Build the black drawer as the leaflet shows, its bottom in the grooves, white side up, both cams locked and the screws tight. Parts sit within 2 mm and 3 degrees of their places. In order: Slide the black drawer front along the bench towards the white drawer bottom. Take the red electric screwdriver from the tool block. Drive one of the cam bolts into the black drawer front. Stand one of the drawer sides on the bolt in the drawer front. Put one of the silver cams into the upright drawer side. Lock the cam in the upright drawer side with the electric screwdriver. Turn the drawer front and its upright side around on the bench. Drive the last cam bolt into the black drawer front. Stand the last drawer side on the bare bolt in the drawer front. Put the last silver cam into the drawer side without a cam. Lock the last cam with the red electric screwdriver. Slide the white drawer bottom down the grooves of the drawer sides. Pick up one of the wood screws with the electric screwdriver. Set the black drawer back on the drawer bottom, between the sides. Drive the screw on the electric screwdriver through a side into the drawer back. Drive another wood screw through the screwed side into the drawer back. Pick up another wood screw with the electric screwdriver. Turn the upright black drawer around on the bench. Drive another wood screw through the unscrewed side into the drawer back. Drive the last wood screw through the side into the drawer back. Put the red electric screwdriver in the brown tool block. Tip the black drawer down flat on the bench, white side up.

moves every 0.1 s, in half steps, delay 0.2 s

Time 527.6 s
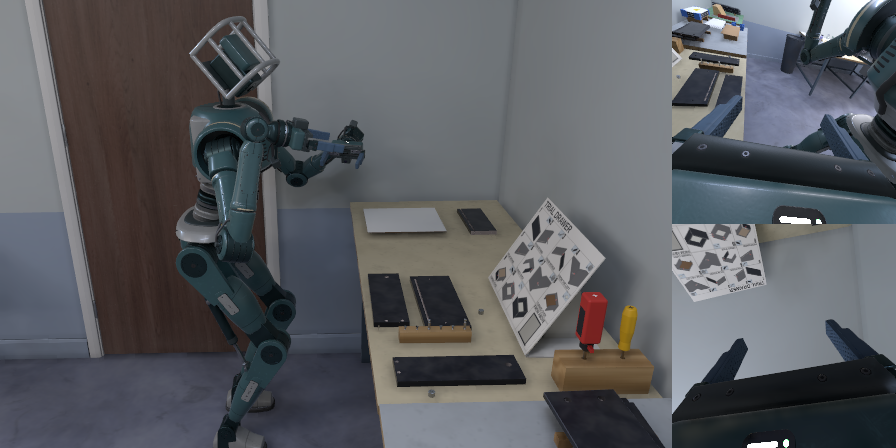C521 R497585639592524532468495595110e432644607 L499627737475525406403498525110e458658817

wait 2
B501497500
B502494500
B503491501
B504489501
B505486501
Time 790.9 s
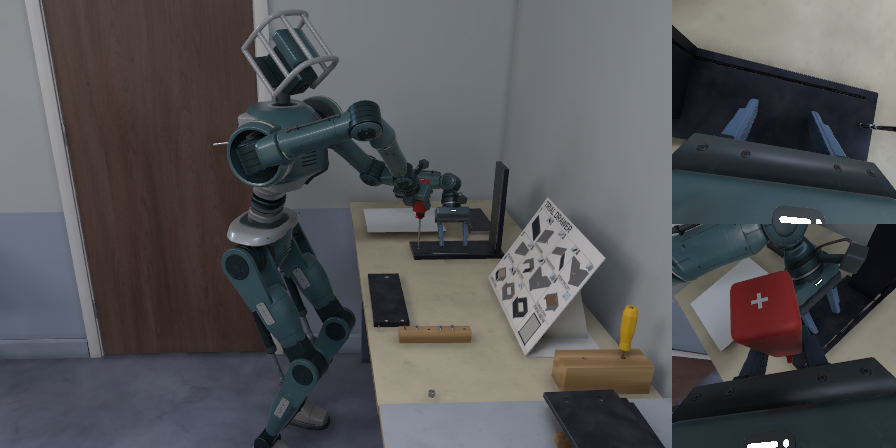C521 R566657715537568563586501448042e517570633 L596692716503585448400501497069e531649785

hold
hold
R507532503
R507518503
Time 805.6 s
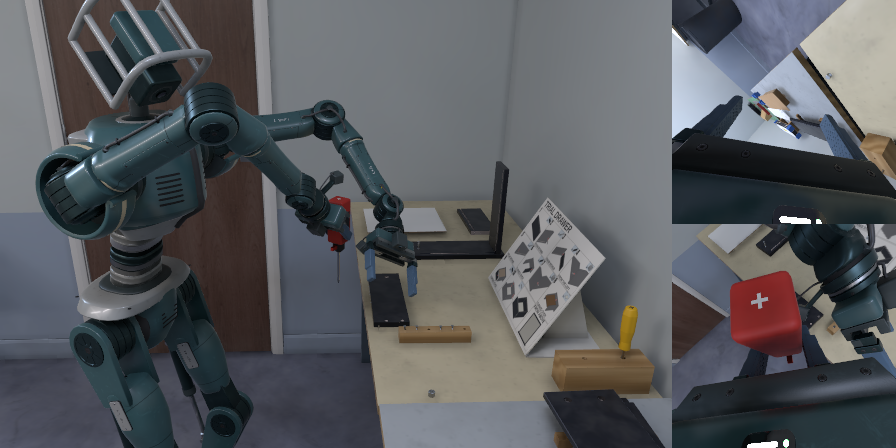C521 R499628584538570561585501447042e445540506 L527649555496560420584546530109e491571646

L478556545531524495500e504502488
L480554548531522495500e504502488
L483552552531522495500e504504488
L486550554532522497500e502504489
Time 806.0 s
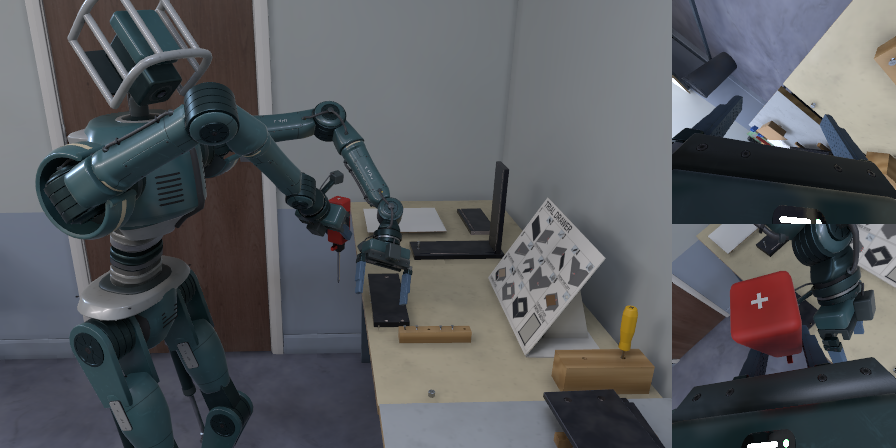C521 R499628584538570561585501447042e445540506 L522661565486577437590536524109e492572643

L489548557532522497500e504508488
L492546562532520497500e503510490
L495544565534518496500e503512493
L499540564534518496500e503514493
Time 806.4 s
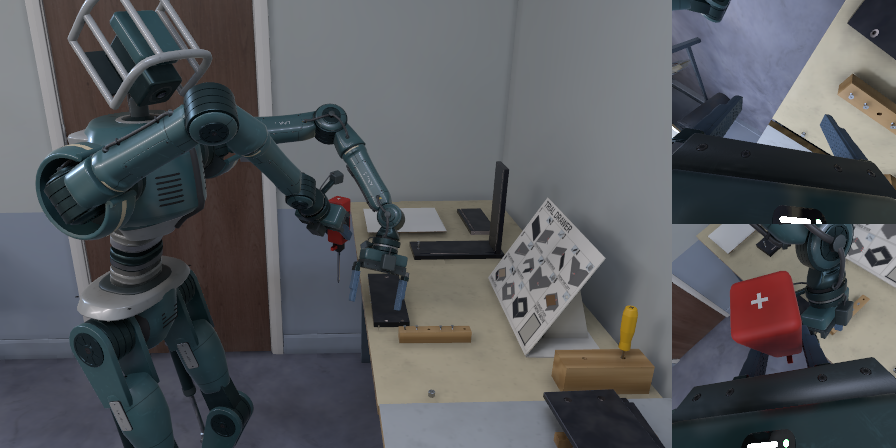C521 R499628584538570561585501447042e444540506 L520671577480589460594529517109e493573641

L500536566537518496500e503514490
L504532568537516496500e504512488
L507530569535514495500e503514490
L508526567535514495500e502516496
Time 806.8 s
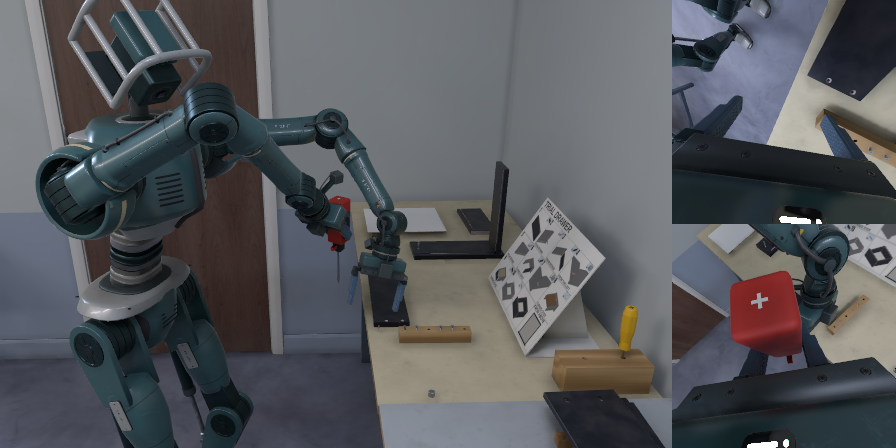C521 R499628584538570561585501447042e445540506 L521679592479597487597522512109e493576640

Re498500497 L510520569537514496500e500522497
L512516570537512496500e501522494
L515514570537510493500e501522494
L517510566537510493500e499524496
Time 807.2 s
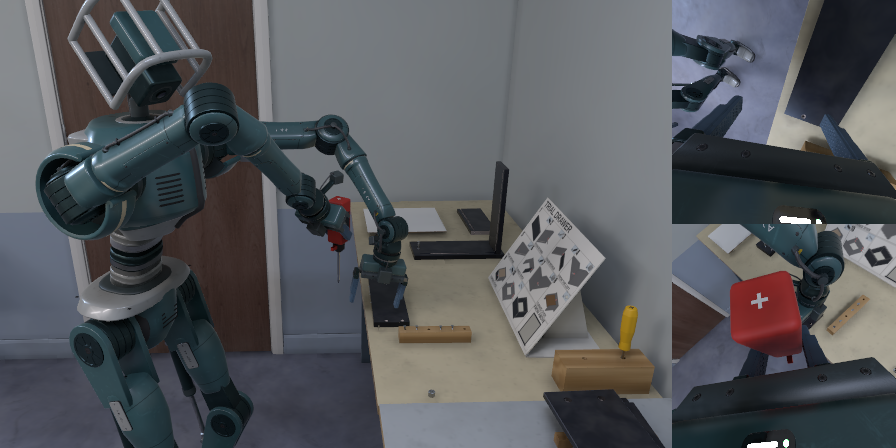C521 R499628584538570561585501447042e444540506 L523683606483597514598516508109e493581639

L518504563537510493500e499528496
L518502563537510493500e499530496
L518498563539508492500e498528497
L521494561537506491500e498526494
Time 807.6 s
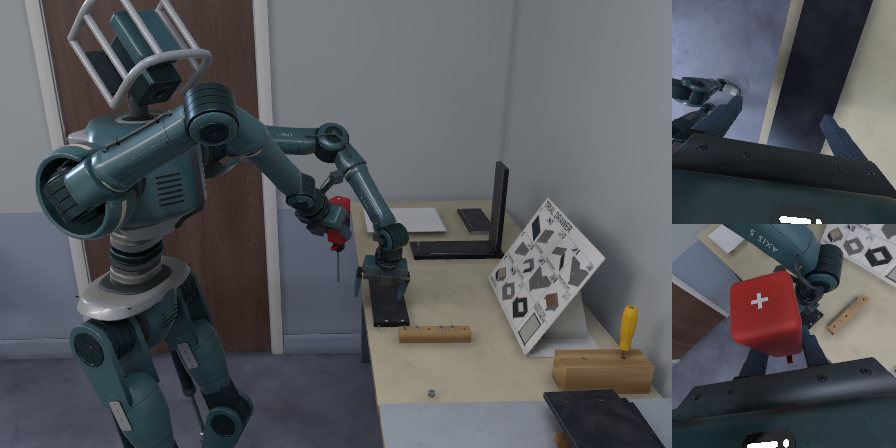C521 R499628584538570561585501447042e445540506 L527685620489591541599510505109e493586638

L522492558536506492500e497530495
L520490557537506493500e496528491
L518492553534506493500e498528490
L511494534523506494500e498522497
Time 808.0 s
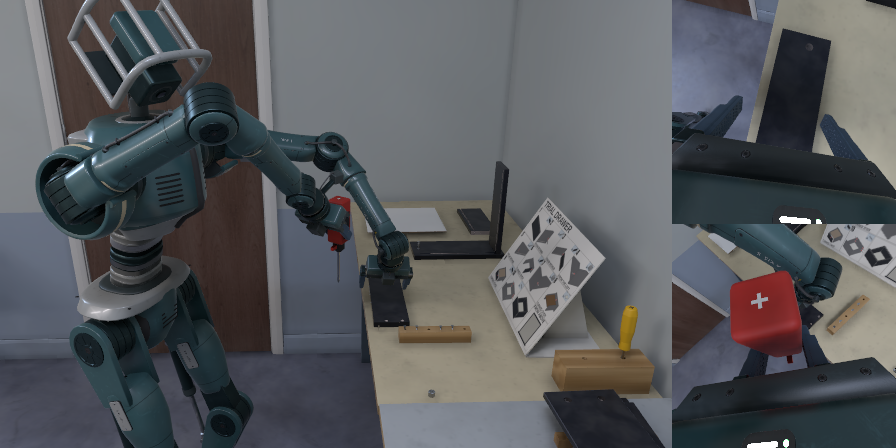C521 R499628584538570561585501447042e445540506 L531683633496577564600503503109e492592637

L505496514e498512504
L501498502502500499500e500506500
L500500500e500504500
hold
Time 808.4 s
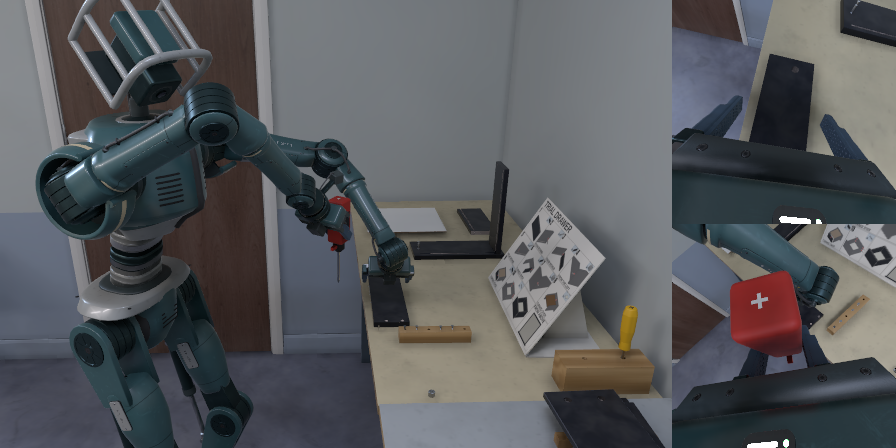C521 R499628584538570561585501447042e445540506 L533682637500570572600500501109e492595637

hold
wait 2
L500498500
L499498498
hold
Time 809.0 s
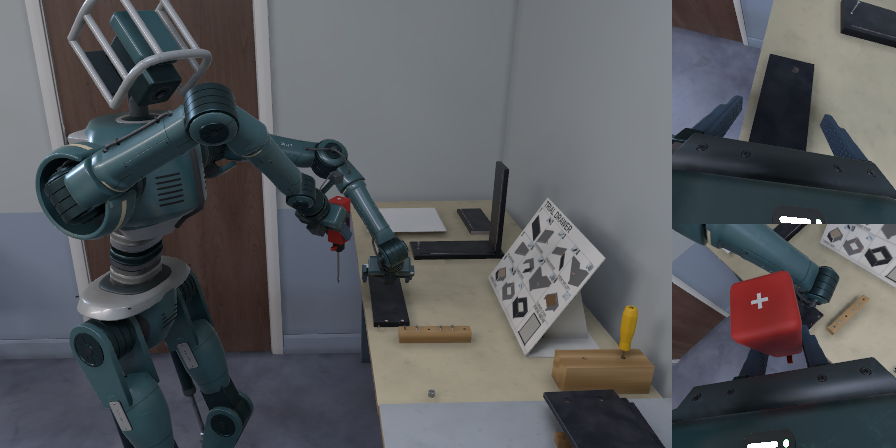C521 R499628584538570561585501447042e445540506 L533682637500570572600500501109e492595637

hold
hold
L504518502
L506536505e493540490
L505542507e490544490
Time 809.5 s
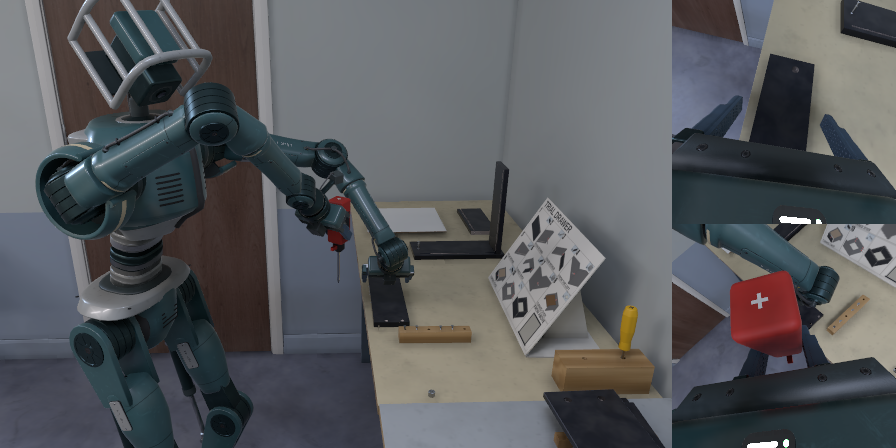C521 R499628584538570561585501447042e445540506 L533683637500570572600500501109e492596636

L502536506
L501530502500500500500
L497526500
L500516500
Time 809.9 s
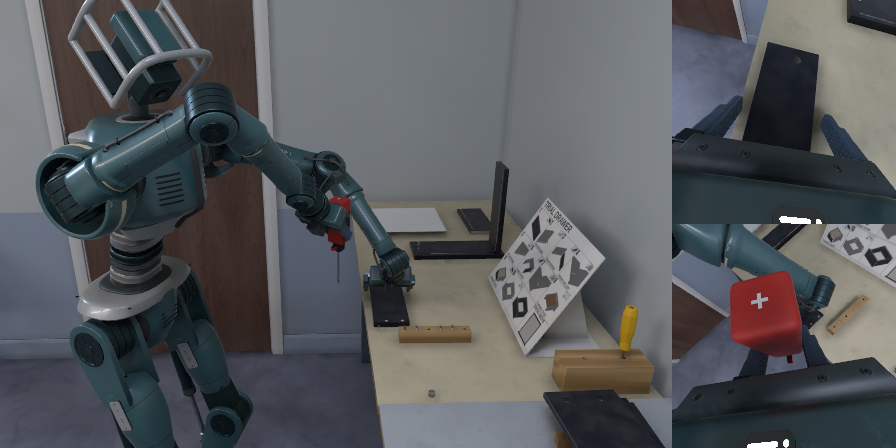C521 R499628584538570561585501447042e445540506 L534691638499570572600500501109e490604634

hold
hold
L500498500500500500460
L500498500500500500460
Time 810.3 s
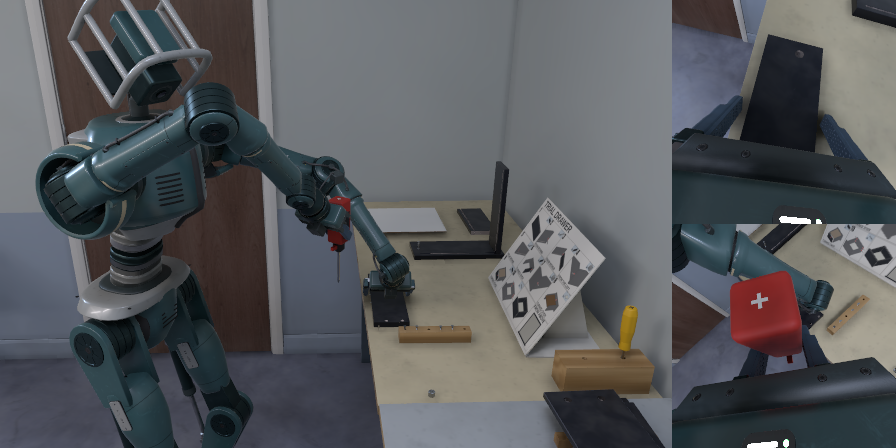C521 R499628584538570561585501447042e445540506 L534693638499570572600500501109e489605632

L500500500500500500460
L498500501500500500460
L498500501500500500490
L500500500500500500490
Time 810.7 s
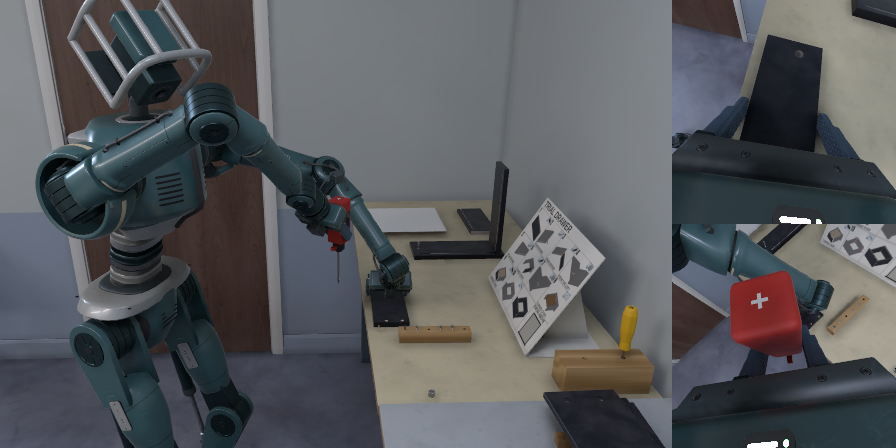C521 R499628584538570561585501447042e445540506 L534693638499570572600500501094e489605633

L500500500500500500490
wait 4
L500466500
L502432499
L503414500
L500422500
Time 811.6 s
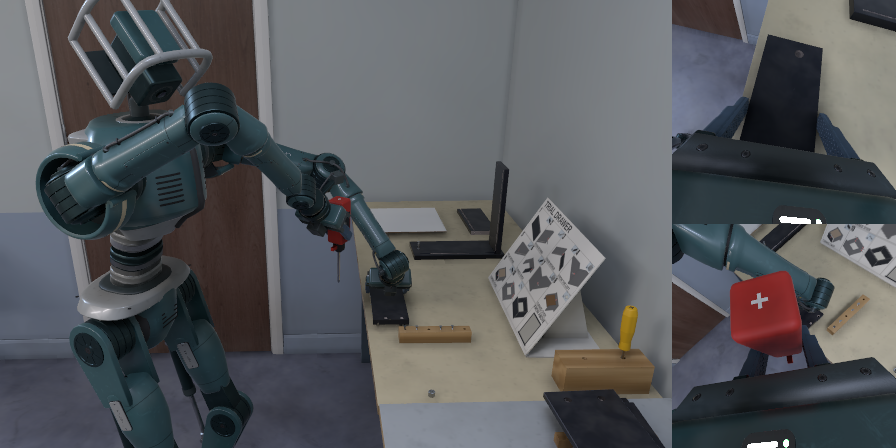C521 R499628584538570561585501447042e445540506 L534687638499570571600500501094e491600636

L502448499
L500478497
hold
hold
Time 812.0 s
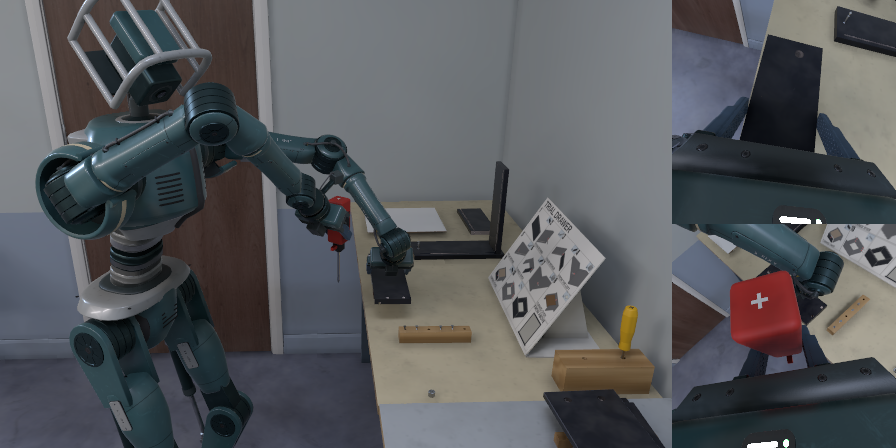C521 R499628584538570561585501447042e445540506 L534676638499570572600500501094e491593641

hold
L499488506489490498500
L500476510478482496500
L502470513471478494500
L502472513471476494500
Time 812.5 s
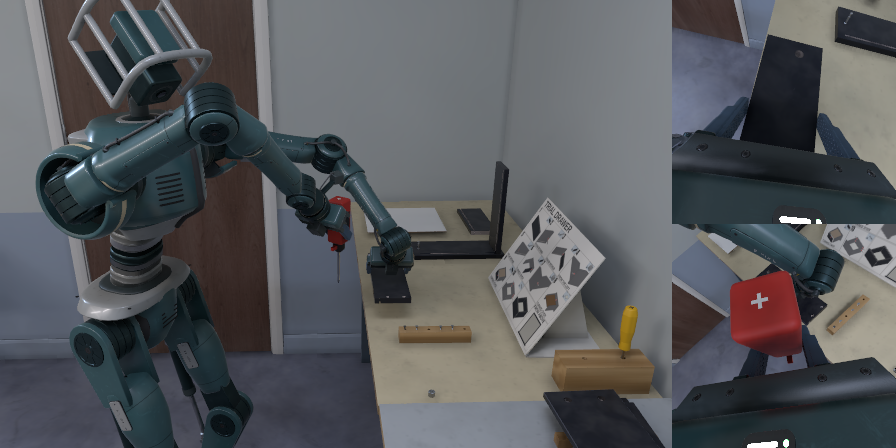C521 R499628584538570561585501447042e445540506 L534674639496573568600500506094e491590646

L503474515473476492500
L506474513474476491500
L508474514476476490500
L512474516476474490500
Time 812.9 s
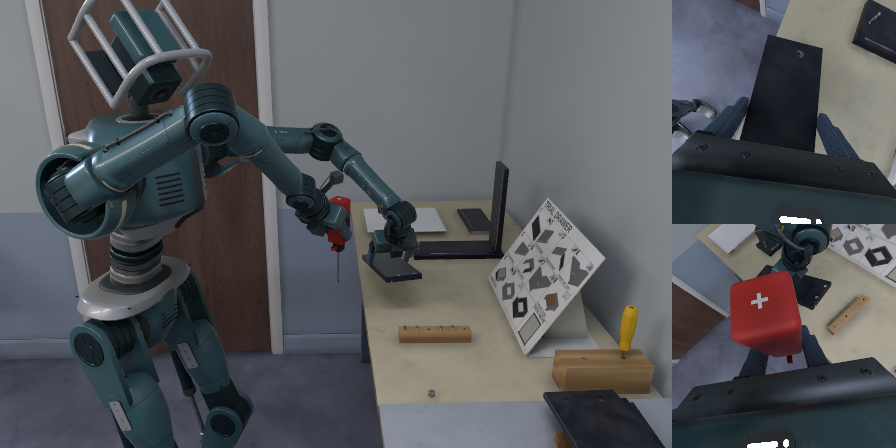C521 R499628584538570561585501447042e445540506 L534669642491586550597498523094e487586657

L515476518476474487500
L518478519478476486500
L519478521478476486500
L521478522477474485500
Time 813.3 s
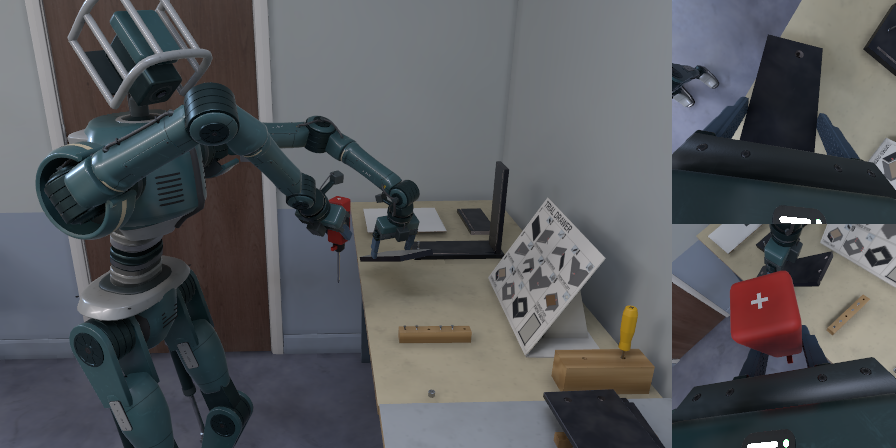C521 R499628584538570561585501447042e445540506 L537664645490594532591496541094e482584666

L523480525478474483500
L524480527481474484500
L526480530481474484500
L527480535482474481500
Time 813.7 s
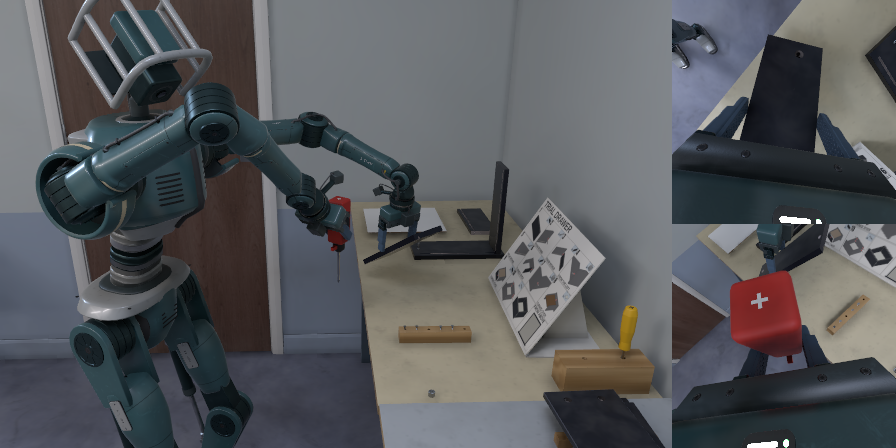C521 R499628584538570561585501447042e445540506 L541660650497599514581494558094e477582673

L529480538482474481500
L529480541483474480500
L530482542483474480500
L529482548485474479500
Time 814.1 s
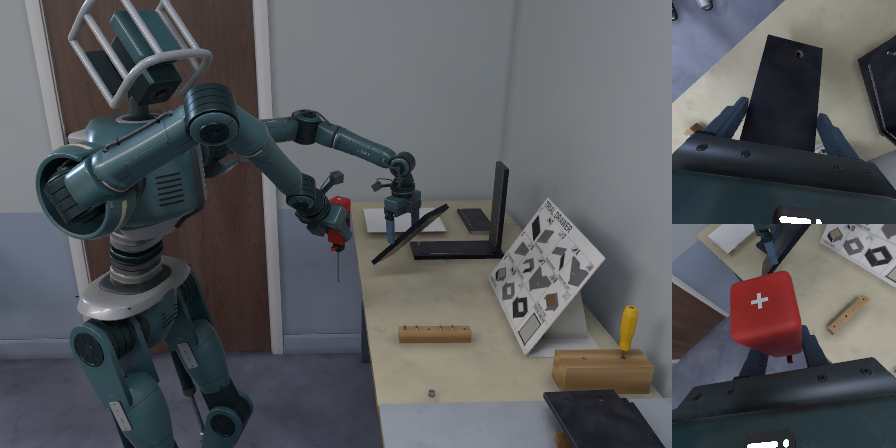C521 R499628585538570561585501447042e445540506 L547657658508600501568494573094e472582678

L529482551485476479500
L529482555487474478500
L529480558488474476500
L527482559489474478500
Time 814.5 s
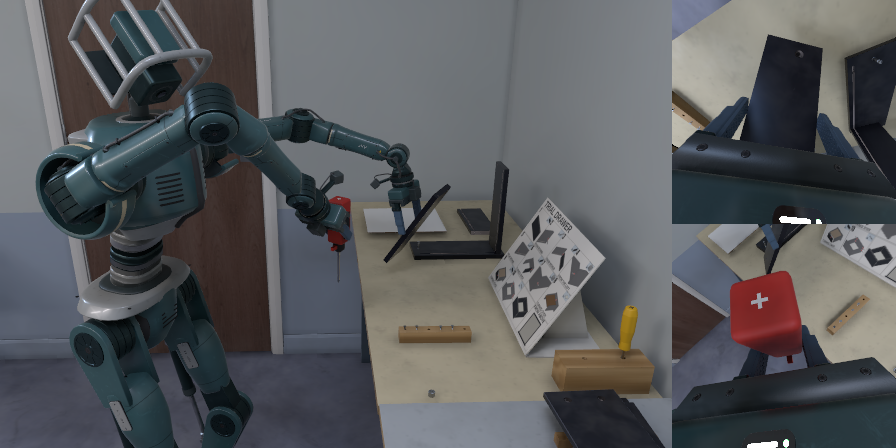C521 R499628584538570561585501447042e445540506 L554653668524597492552494585094e467582683

L526482565488474476500
L524482569490474475500
L519482572491474477500
L517480573491474477500
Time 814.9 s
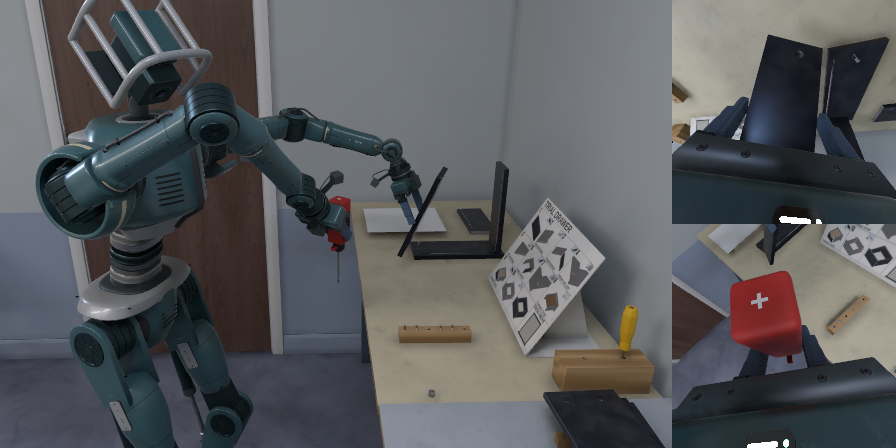C521 R499628584538570561585501447042e445540506 L560650681542590491533495594094e462583686

L516482574493474476500
L515482580493474473500
L512484582493474473500
L507490579494476475500
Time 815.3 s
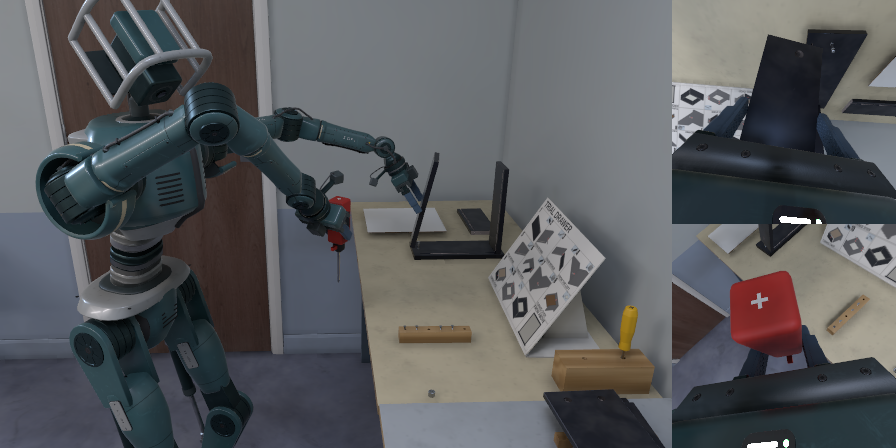C521 R499628584538570561585501447042e445540506 L563647697558581495514497599094e459583689

L502512555496482483500
L501528529499490491500
L500526510
L500510503
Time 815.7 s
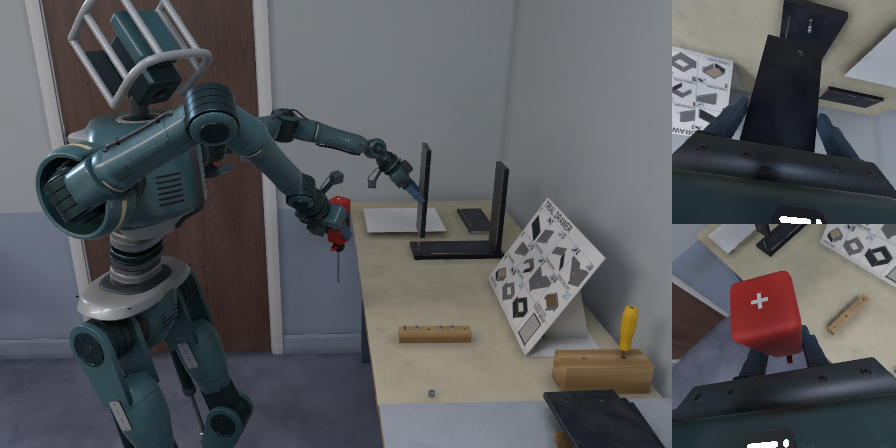C521 R499628585538570561585501447042e445540506 L565648711570572501498500600094e458585689

hold
hold
hold
L498512504
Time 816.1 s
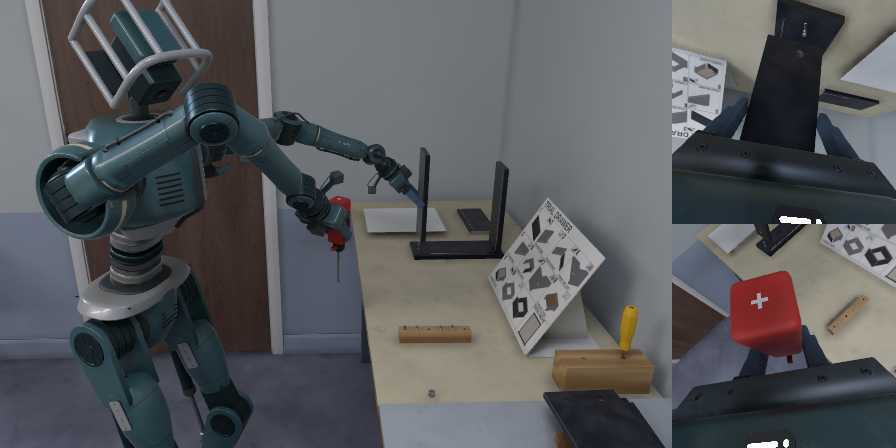C521 R499628584538570561585501447042e445540506 L565650711570571502498500600094e458586689

L495524506
L495526506
L498522504
L500518503
